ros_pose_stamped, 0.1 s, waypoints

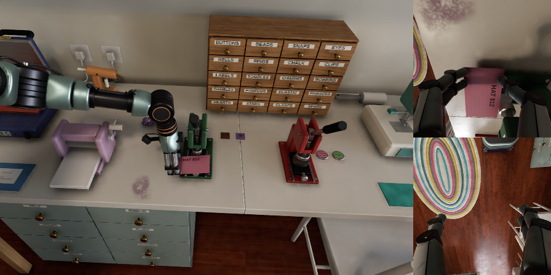R 657 -236 322, 0 0 -100, 0 100 0, 126, tips 0 -75 146, 12 74 147, -12 74 147. L 406 547 54, 13 -2 -99, 1 100 -2, 53, tips 0 36 145, 12 -34 147, -12 -34 146. Camera 505 -22 749, -1 71 -71, 100 4 3
right_pose: {position: {x: 0.6569, y: -0.2363, z: 0.3225}, orientation: {x: 0.000, y: -1.000, z: 0.001, w: 0.001}}
right_gripper: {position: 0.1261}
right_thumb: {thumb_x: 0.0000, thumb_y: -0.0749, thumb_z: 0.1456}
right_index: {index_x: 0.0115, index_y: 0.0736, index_z: 0.1467}
right_middle: {middle_x: -0.0115, middle_y: 0.0736, middle_z: 0.1467}
left_pose: {position: {x: 0.4057, y: 0.5466, z: 0.0541}, orientation: {x: 0.005, y: 0.998, z: -0.010, w: 0.066}}
left_gripper: {position: 0.0533}
left_thumb: {thumb_x: 0.0000, thumb_y: 0.0363, thumb_z: 0.1452}
left_index: {index_x: 0.0115, index_y: -0.0342, index_z: 0.1465}
left_middle: {middle_x: -0.0115, middle_y: -0.0340, middle_z: 0.1461}

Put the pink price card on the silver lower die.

right_pose: {position: {x: 0.6570, y: -0.2363, z: 0.3223}, orientation: {x: 0.000, y: -1.000, z: 0.001, w: 0.001}}
left_pose: {position: {x: 0.4135, y: 0.5700, z: 0.0545}, orientation: {x: 0.004, y: 0.999, z: -0.007, w: 0.045}}
left_gripper: {position: 0.0384}
left_thumb: {thumb_x: 0.0000, thumb_y: 0.0302, thumb_z: 0.1443}
left_index: {index_x: 0.0115, index_y: -0.0294, index_z: 0.1457}
left_middle: {middle_x: -0.0115, middle_y: -0.0292, middle_z: 0.1453}
